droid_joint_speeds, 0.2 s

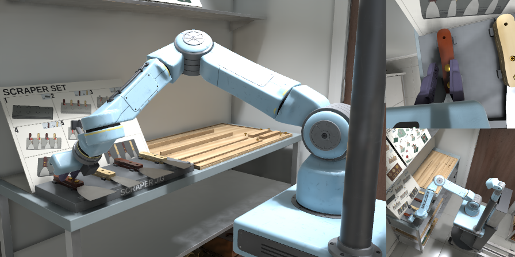R joints -4 62 60 104 -138 82 -87, 582 342 58, 71 1 -71, 0 -100 -1, 21. Torso joints 523. Base. Camera -248 843 363, 64 -74 -20, -76 -65 0

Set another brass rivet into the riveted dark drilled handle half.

[0.03, -0.04, 0.01, 0.03, 0.03, -0.02, 0.00, 0.70, 0.000, 0.000, 0.000, 0.00]
